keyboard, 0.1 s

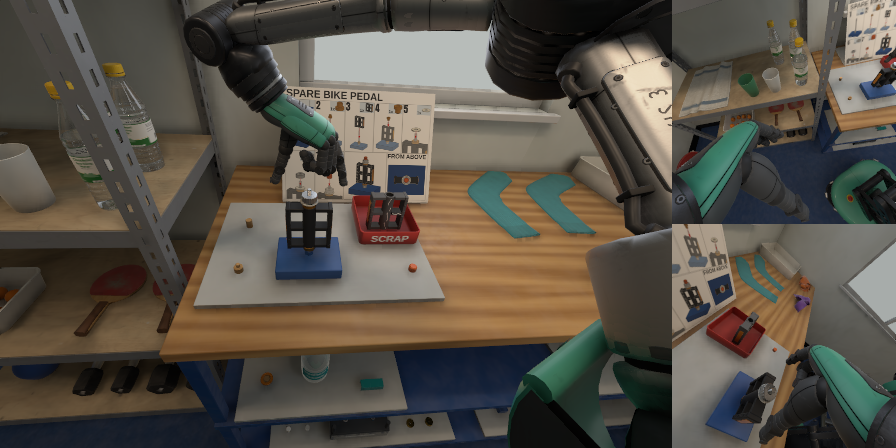R -27 233 406, 0 100 -1, 100 0 4, 69, tips 15 -10 123, 16 103 124, 6 44 75, -10 40 66, -21 39 59. L -464 81 47, 40 91 -14, 33 -29 -90, 96, tips 15 12 123, 21 -106 124, 4 -106 125, -13 -107 122, -28 -104 102. Base. Head -28 32. Camera 1289, 4 63 78, 100 -7 0

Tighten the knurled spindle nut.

R> d1 w1 q9 x19 thumb 0 3 1 index 0 -6 0
